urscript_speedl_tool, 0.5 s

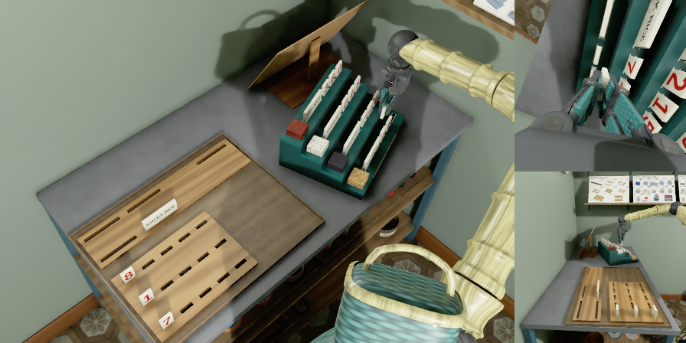R 398 1202 1171, -1 100 -1, -86 -1 51, 8. Base. Camera 1337, 0 80 60, 100 0 0

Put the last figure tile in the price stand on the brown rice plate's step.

speedl(in_tool([-0.123, -0.028, 0.068, -0.01, 0.00, -0.04]), a=5)
rq_move(255)
set_base([0.000, 0.000, 0.000])
